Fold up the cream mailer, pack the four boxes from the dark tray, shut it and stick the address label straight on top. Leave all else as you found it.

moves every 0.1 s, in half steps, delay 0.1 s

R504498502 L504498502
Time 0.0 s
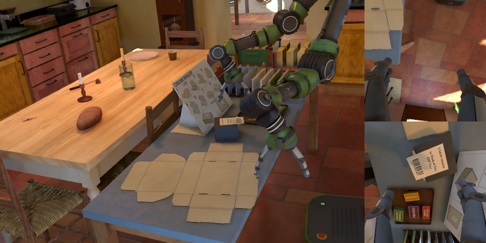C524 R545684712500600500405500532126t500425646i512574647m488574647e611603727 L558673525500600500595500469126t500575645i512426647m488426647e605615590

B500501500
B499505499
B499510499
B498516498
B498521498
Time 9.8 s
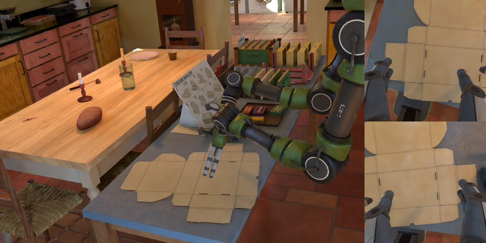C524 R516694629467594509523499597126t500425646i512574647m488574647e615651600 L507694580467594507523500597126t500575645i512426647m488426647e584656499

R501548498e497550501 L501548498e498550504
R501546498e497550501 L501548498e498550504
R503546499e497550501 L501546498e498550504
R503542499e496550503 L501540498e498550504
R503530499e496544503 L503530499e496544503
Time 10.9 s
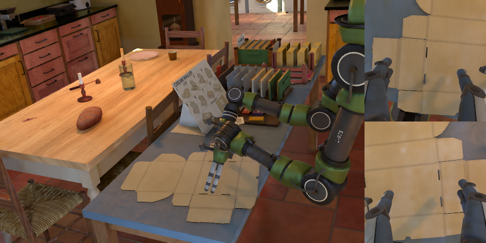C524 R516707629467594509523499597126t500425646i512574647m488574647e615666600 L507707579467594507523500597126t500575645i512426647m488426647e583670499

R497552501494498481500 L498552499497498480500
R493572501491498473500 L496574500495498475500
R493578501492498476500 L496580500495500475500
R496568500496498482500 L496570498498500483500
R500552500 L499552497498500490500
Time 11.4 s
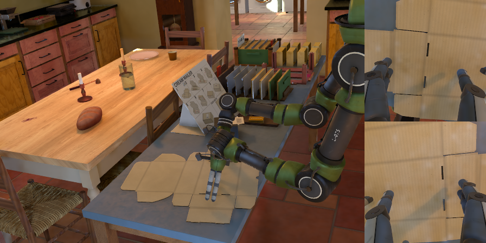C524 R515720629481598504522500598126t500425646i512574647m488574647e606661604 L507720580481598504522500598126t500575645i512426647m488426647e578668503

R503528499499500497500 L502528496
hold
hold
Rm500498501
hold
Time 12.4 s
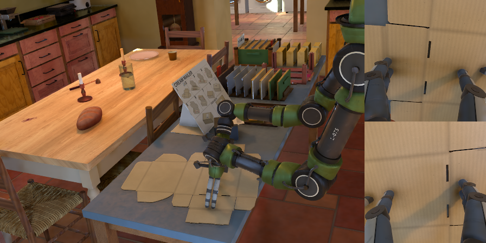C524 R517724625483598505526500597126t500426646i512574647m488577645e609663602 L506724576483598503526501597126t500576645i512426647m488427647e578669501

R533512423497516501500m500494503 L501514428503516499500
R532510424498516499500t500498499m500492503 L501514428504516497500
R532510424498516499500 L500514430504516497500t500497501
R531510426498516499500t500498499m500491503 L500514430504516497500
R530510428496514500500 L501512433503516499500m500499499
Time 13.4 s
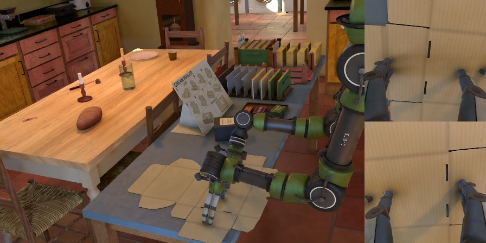C524 R526724601484598508543499590126t500424645i512574647m488576646e625670589 L506724555483598507543501590126t500576645i512426647m488426647e583671493

Rm500489504
L502510492t500494501i500504500m500499500
Rt500501500 L502500492t500487500i500512500
Rm500488504 L502486492i500512500
L504468493t500488500i500511500m500499500
Rm500487504 L507454490504500497500t500489500i500511500
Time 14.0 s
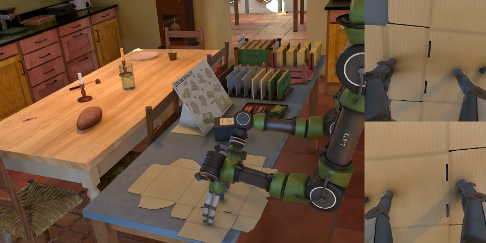C524 R526724601485598508543499590126t500424645i512574647m488576646e625670589 L506723554484598507543501590115t500564646i512438647m488426647e583671492

L521460477507500495500t500489500i500511500
Rm500486505 L536474460510502489500t500489500i500511500
Rm500485505 L547490448513502489500t500489500i500511500
Rt500501501 L550496442514502487500t500499500i500500499m500502500
Rm500484505 L553500442514502487500t500489500i500508500m500514503
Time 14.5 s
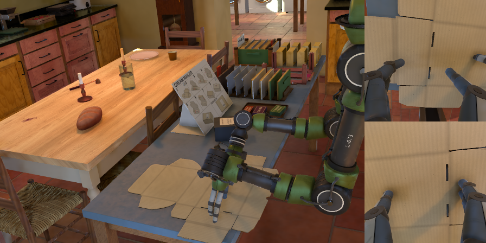C524 R526724601485598508543499590126t500424645i512574647m488576646e625670589 L512716547490599514544492590091t500548646i512454647m488426647e589672488

L553500442515502485500t500497500i500503500m500503500
L553500442514502487500t500496500i500505500m500508499
Rm500483505 L551502441514502487500t500499500m500506498
L550502442514502487500i500502500m500508499
Rt500502501 L547502448513502489500m500509499
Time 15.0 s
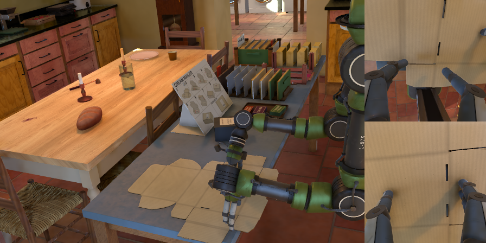C524 R526724601485598508543499590126t500424645i512574647m488576646e625670589 L523716534500597524544478587077t500543646i512458647m488439647e600673483

Rm500482506 L540500458510502489500m500510500
L531504466507502490500m500511500
L516524481510500485500m500512500
Rm500481506 L507548495513500480500t500496499i500503500m500501500
L506554514513500480500t500484498i500512499m500508500
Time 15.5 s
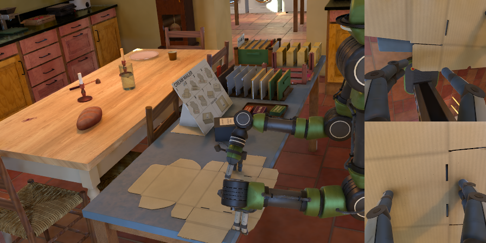C524 R526724601485598508543499590126t500424646i512574647m488576646e625670589 L530719527509594532542467585069t500542646i512459647m488454647e603673483

Rt500503501 L510544528511502483500t500501500i500499500m500503500
Rt500503500 L516508535i500497500m500504499
Rm500480506 L515474532t500507500i500496500m500503499
L514442530t500503500i500498500m500502500
Rm500479506 L516426531i500499500
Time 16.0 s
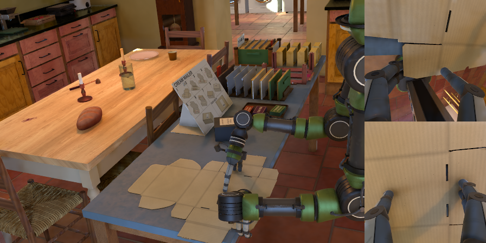C524 R526724601485598508543499590126t500425645i512574647m488576646e625670589 L533722533518591538539458582065t500541645i512459647m488459646e601673483

L522424541t500501500
Rt500502502 L527432552
Rm500478506 L533450567504500497500i500501500m500501500
Rt500503502 L536468575506500497500
L538492578512500495500i500502500
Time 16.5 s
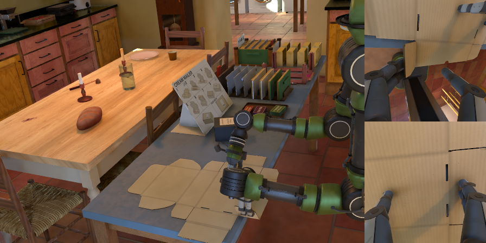C524 R526724601485598508543499590126t500424645i512574647m488575646e625670589 L538708543518591538539458582067t500542645i512458647m488458647e603673482

Rm500478506 L538512576514500494500
L531536566514498494500m500502500
L526552554514498494500
L517554536
Rm500477507 L512546520
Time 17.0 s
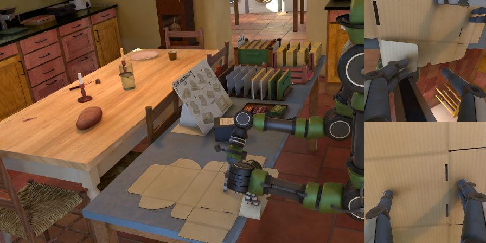C524 R526724601485598508543499590126t500424645i512574647m488575646e625670589 L545713558522586546536449578066t500542645i512459647m488459647e604673481

Rt500504501 L504530509i500499500
Li500499500
L502502501i500497501
L500486496
L492462480497502501500i500495502m500497501
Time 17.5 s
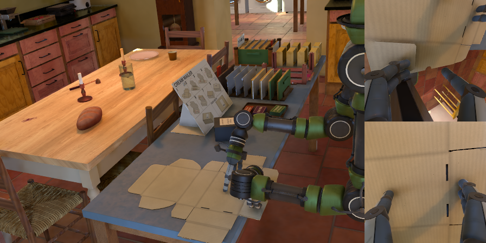C524 R526724601485598509543499590126t500425645i512574647m488575646e625670589 L545717560521586547536448578063t500542645i512462646m488462646e604673481

Rm500476506 L483444462489502503500i500496501
L475446449477500510500
Rt500504502m500476506 L465464441468500515500
L442484443465500516500i500501499
L416494450470500514500
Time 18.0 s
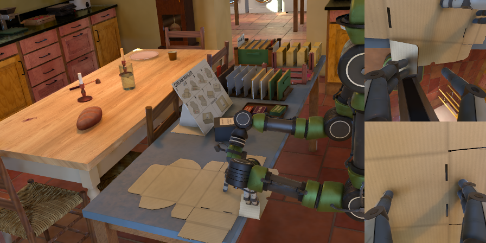C524 R526724601485598509543498590126t500425645i512574647m488574647e625670589 L540708550516592535539462584067t500542645i512457647m488459647e602673482

L390500477479500510500
L376502506
Rt500504502 L370504521497500501500
L369508522505500498500
L372512517511500497500
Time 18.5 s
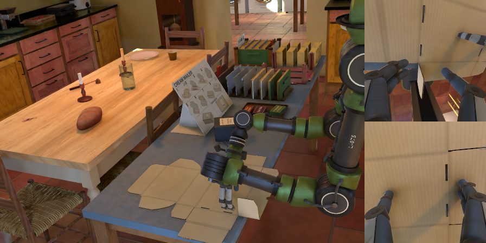C524 R526724601485598509543499590126t500425645i512574647m488574647e625670589 L516709548512596524541473587066t500542645i512459646m488459647e579670491

L372516513513500496500
L373518511513500496500
L373518511513500496500
L377522511513498496500
L389524510512498495500
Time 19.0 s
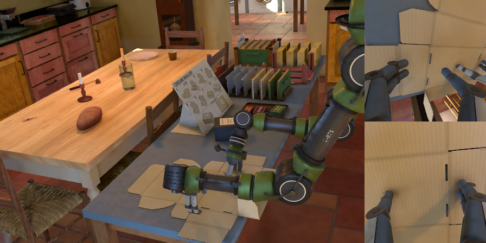C524 R526723601485598509543499590126t500425646i512574647m488574647e625670589 L487712551516593533540463584066t500542645i512459646m488459647e551659496

L426536509
L464544508503500499500
L495538513502500501500
Rm500475506 L507518517
Rt500504501m500475505 L511504522
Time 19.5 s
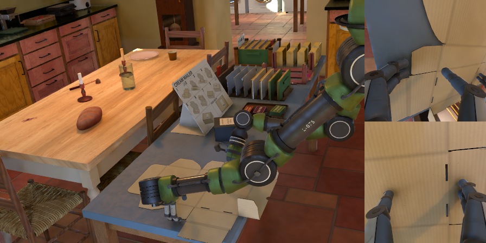C524 R526723601485598509543499590126t500425646i512574647m488574647e625670589 L475720554518591538539458582066t500542645i512459646m488460647e537648499

L515502523m500499500
L513502518
hold
Li500502500
Rm500477506 Li500503501m500504500
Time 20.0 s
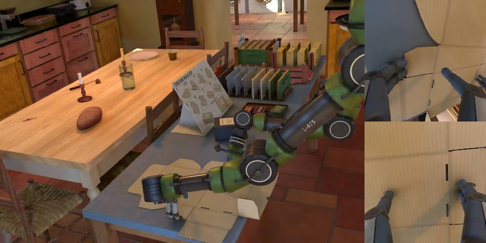C524 R526723601485598509543498590126t500425645i512574647m488573646e625670589 L476719557517591537539459582069t500542645i512457646m488456646e539649500

Li500504501
Lm500505500
Rt500503502 L507500504i500505501m500506500
L507494504
Rm500477507 L507488504
Rm500478507 L507482504i500506500m500506500
Rt500503501 L506476505m500507500
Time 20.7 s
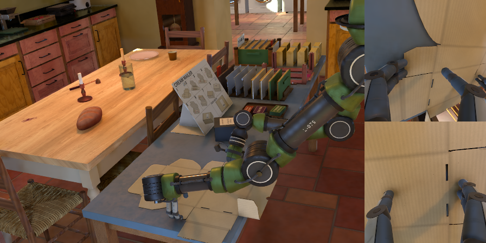C524 R526723601485599509543499590126t500425646i512574647m488573647e625670589 L476718557517591537539459582069t500542645i512456647m488456647e540650500

L508472506i500507499
L511470510i500507499m500508500
L511468513i500507499
Rm500479506 L513468518i500507499
Rm500479505 L516466522m500508500
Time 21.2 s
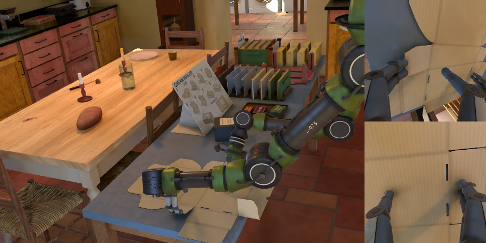C524 R526723601485598509543498590126t500426646i512574647m488573647e625670589 L477712558517591538539459582067t500542645i512458647m488458647e542652500

Rt500502500 L516468526
L518470527i500507500
Rm500480505 L517474524i500506500
Rt500501501 L512476515i500498500
L499486488i500495500
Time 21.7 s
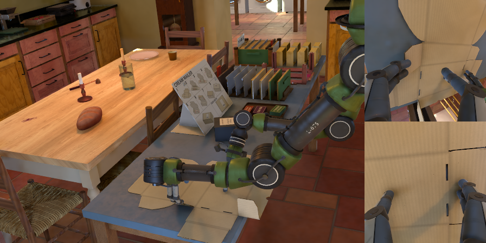C524 R526723601485598509543498590126t500425645i512574647m488573647e625670589 L479705562517591537539459582063t500542645i512465646m488459647e544653501

L485502459
Rm500481505 L476538442m500497500
L477572445m500495500
Rm500482505 L488584467m500495500
L497574489m500497500
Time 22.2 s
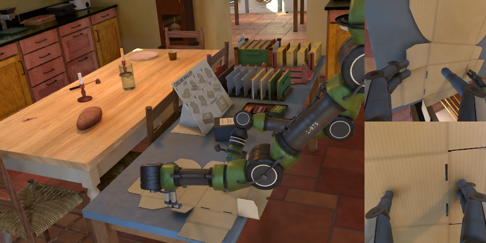C524 R526723601485598509543498590126t500425646i512574647m488572647e625670589 L475712554518591538539458582064t500542645i512460646m488462647e540650498

Rm500483505 L505548507m500498500
L510522516
L511504522
L513498523
Rm500483504 L509500518
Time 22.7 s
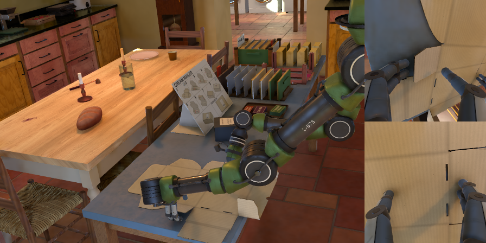C524 R526723601485598509543498590126t500425646i512574647m488573647e625670589 L476720556518591538539458582065t500542645i512460646m488459647e539649500

Rm500484504
hold
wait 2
Rm500484505
L504498502m500499500
Rt500501500m500485505
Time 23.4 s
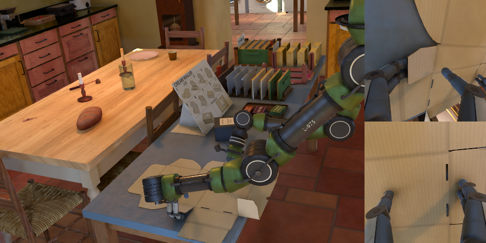C524 R526723601485598509543499590126t500425646i512574647m488573647e625670589 L477720557518591538539458582065t500542645i512460646m488459647e539649500

hold
Rt500501500
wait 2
L508480515
L516460531
Rm500485505 L524442549
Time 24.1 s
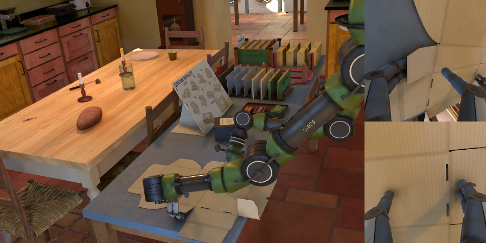C524 R526723601485599509543498590126t500425645i512574647m488573647e625670589 L477718559518591538539458582066t500542645i512460646m488459647e541651501

L529438558
Rm500486504 L535448568503500499500
L538464576506500497500m500501500
Rt500500501 L539488581510500494500i500501501
L539510581513500493500
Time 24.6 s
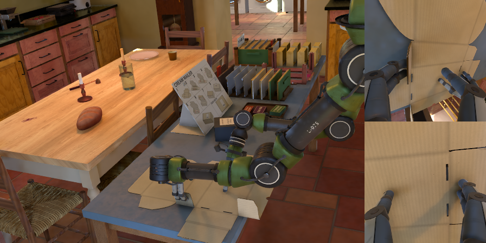C524 R526723601485598509543498590126t500425645i512574647m488573647e625670589 L484707572518590540538456581067t500542645i512458646m488458647e547654505

L534536569514500494500
L527552557514500494500m500502500
Rt500500499m500487504 L519554537m500501500
L511544522i500502500
L506530510
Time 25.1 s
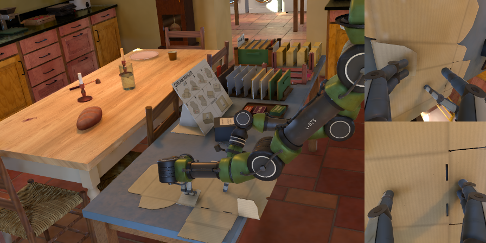C524 R526723601485598509543499590126t500425646i512574647m488573647e625670589 L490716586523585547536448577066t500542645i512459647m488459647e545651510

Rm500488504 Lm500499500
L504504500i500498500
L502488496
L497466485497500501500i500496501m500496501
L489448469494500503500
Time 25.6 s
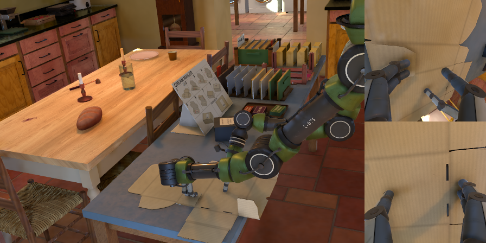C524 R526723601485599509543498590126t500425645i512574647m488574647e625670589 L490716586522586547536448578065t500542645i512461646m488460646e546651510

L483448455485500508500i500499500m500497501
Rt500500501 L480462447476500512500m500499500
Rm500488504 L486480436469500513500m500501500
L496490428469500513500
L520498418474500511500
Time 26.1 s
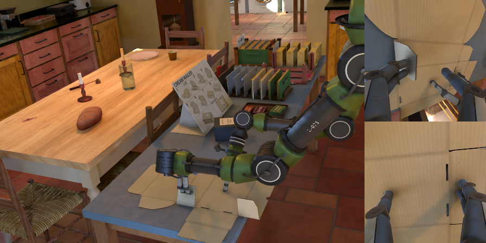C524 R526723601485599509543499590126t500425646i512574647m488573647e625670589 L486708575515593533539463584066t500542645i512459647m488458647e550656506

Rm500489504 L539500416482500509500
L553502428
L553500449
Rt500500499 L538500470
L520500488
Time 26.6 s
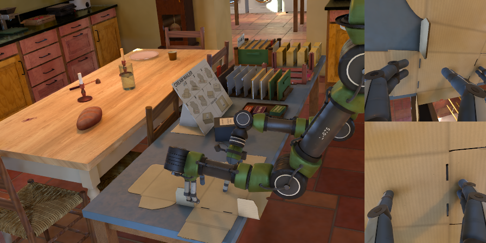C524 R526723601485598509543499590126t500425646i512574647m488573647e625670589 L494708559511597524541474588066t500542645i512459647m488459647e562664498

Rt500500499m500489504
hold
hold
R505484498t500509500i500492500m500489500 L504500502495500504500t500509500i500492500m500492500
R507458499t500513501i500488500m500488500 L507504504493500510500t500517500i500483500m500484500
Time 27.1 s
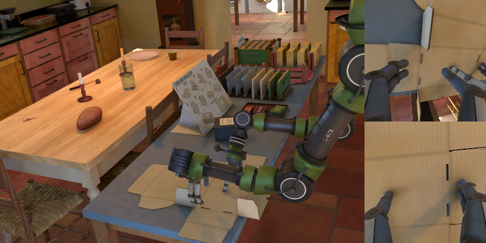C524 R526723600485599509543498590126t500425645i512573647m488573647e625670589 L496708558511597523541474587067t500542645i512459647m488458647e563664498

R512452502494500503500t500513500i500489499 L510506503491500513500t500523500i500478500m500477500
R521464504494500503500t500512500i500490499m500491499 L511504501492498516500t500523500i500478500m500478500
R532480508492500503500t500511500i500489500m500490499 L511504501492498516500t500515500i500486500m500486500
R540486509489498503500t500512500i500488500m500490499 L510504503492498516500t500510499i500489499m500490499
R545484512489498503500t500512500i500488500m500489500 L510506503490500515500t500504500
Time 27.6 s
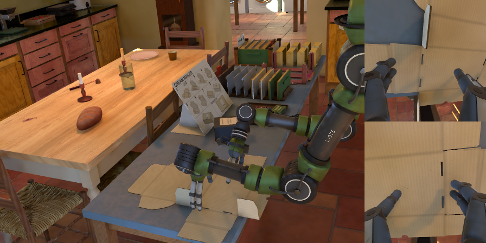C524 R530717601484599504543503590092t500445646i512554647m488554647e629671589 L497709559501598517542484589125t500572646i512430647m488430647e568666498

R552484513487498503500t500511500i500488500m500488500 L510508503490500515500i500497500
R553484514487498503500t500511499i500491500m500490500 L510508503492498516500
R556484513487498504500t500502500i500497500m500498500 L508510502492498516500
R556482513487498504500t500506500i500495500m500495500 L505514503493498514500
R556484513487498503500t500499500i500499500m500499500 L502518505494500512500
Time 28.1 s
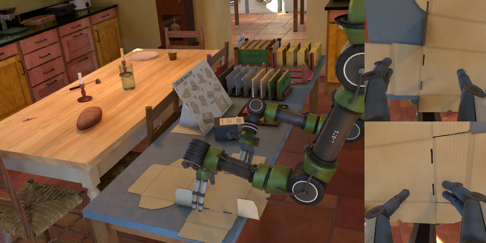C524 R541713604481598494541513590066t500459645i512541647m488542647e638672587 L498711559489599510543495590126t500575646i512426647m488426646e573668497

R555484515487498503500 L496526507
R555484515487498503500t500497500i500501500 L490532506497500505500
R555484515487498503500 L486532506
R554484512487498503500 L487532504
R554486512487496503500 L491528504
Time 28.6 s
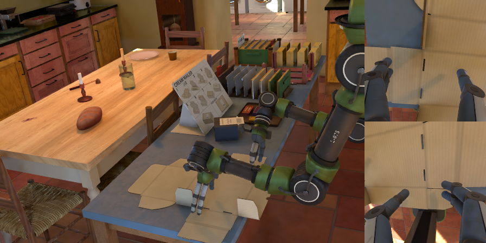C524 R552710607478596485539523589065t500458645i512540647m488541647e644673585 L496717561484598508543500590126t500575646i512426647m488426646e573668498

R556490513487496503500 L495524502500500500500
R556498513490498502500 L497520501
R555510511 L500516500
R550518508 L500514500
R542522506 L501514498
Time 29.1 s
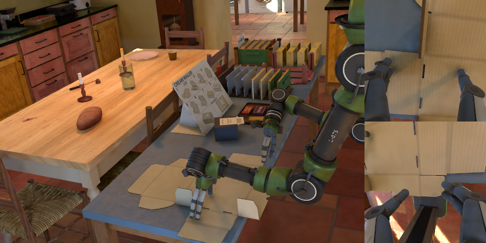C524 R564709610477595477537530588065t500458645i512540647m488541647e649673581 L495723561484599507543500590126t500575646i512426647m488426646e572667499

R534520504 L501516498
R528518503500500500500 L503518499
L502518496500500500500
R507506499 Lm500502501
hold
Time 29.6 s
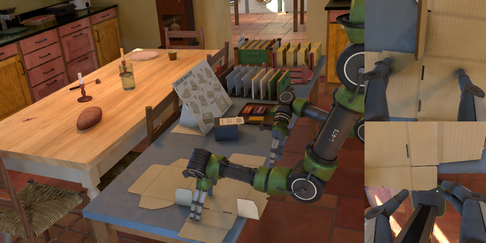C524 R571713610477594477537531588065t500458645i512540647m488541647e651673579 L495724562483598507542501591126t500575646i512426647m488424646e572667499

L502516496m500503502
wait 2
Lm500504502
hold
R496500498
Lm500505502
hold
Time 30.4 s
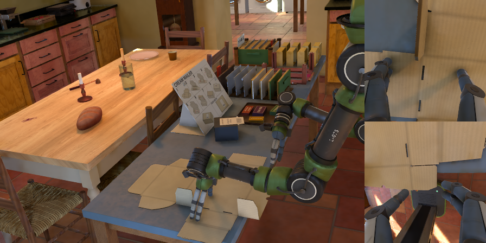C524 R570713610477595477537530588065t500458645i512540647m488541647e651673579 L495724562483598506542501591126t500575646i512426647m488424646e572667499

hold
R498522499490500497500
R495544497483500494500 Lm500506502
R492564494475498492500
R490566488475498492500
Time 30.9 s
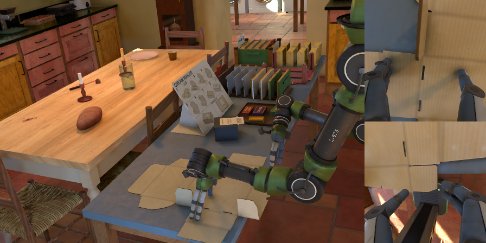C524 R570719610480593469538537585065t500458645i512540647m488541647e649673581 L495724562483598506542502591126t500575645i512426647m488425646e572667499

R486550475 Lm500506502
R483526464492500498500 Lm500507502
R484484465498500499500
R489450474
R490426477
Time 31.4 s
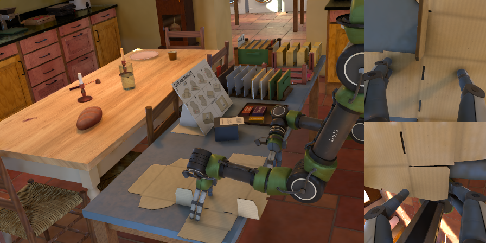C524 R567722604482591462539542582066t500458645i512541647m488541647e648673582 L495724562483598506542501591126t500576645i512426647m488425646e572667499

R485422468 Lt500499500m500508503
R479430453
R474444442
R470460433495500502500
R466476426491500504500 Lm500509504
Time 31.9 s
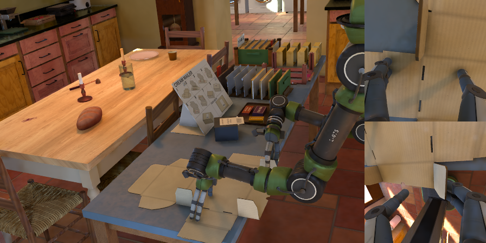C524 R562708594482591462539542582067t500458645i512542647m488542647e650673581 L495724562483598506542502591126t500576645i512426647m488425646e572667499

R466496426488500505500m500499500
R468516427487500507500i500498500
R471538438486500506500 Lt500499501m500510504
R477552448486500506500
R484552465
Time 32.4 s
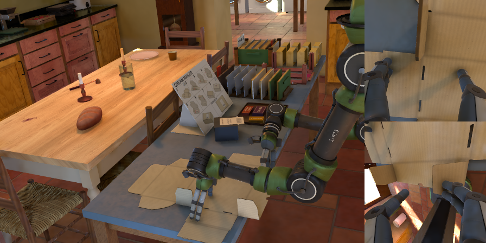C524 R555712580479586454537551578066t500458645i512541647m488541647e651673581 L495724562483598506542502591126t500576645i512426647m488425646e572667499

R490544479 Lt500498501
R494530490
Lm500510504
R498502499i500502501
R502484505500500500500m500502501 Lm500511504
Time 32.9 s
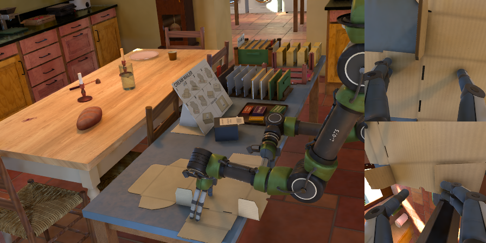C524 R554717577478585453536552577064t500458645i512538646m488539646e651673581 L495723562483598506542502591126t500575646i512426647m488425646e571667499

R508460520504500497500i500504502
R517444536512500495500i500503501
R523448552523500490500i500501500
R521464565532500485500 Lt500498501m500511503
R505484581533500483500
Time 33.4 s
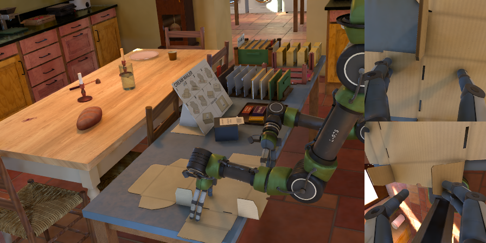C524 R558708586482591463539541582066t500458645i512541647m488541647e650673581 L495724561483598506542502591126t500576645i512426647m488425647e571667499

R483496595531500484500
R447500599521500490500 Lt500497501
R415502591 Lm500511504
R399506587501500498500
R397510586495500502500 Lt500497501m500512504
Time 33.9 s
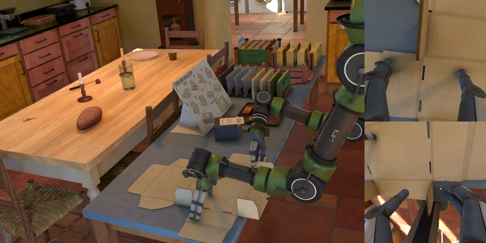C524 R546708606489596476541527587066t500458645i512541647m488541647e633672591 L495724562483598506542502591126t500576645i512426647m488425646e572667499

R400514588491500504500
R407516589489500508500
R409518590487500507500 Lm500513505
R410518591487500507500
R413522586487500507500 Lt500497502
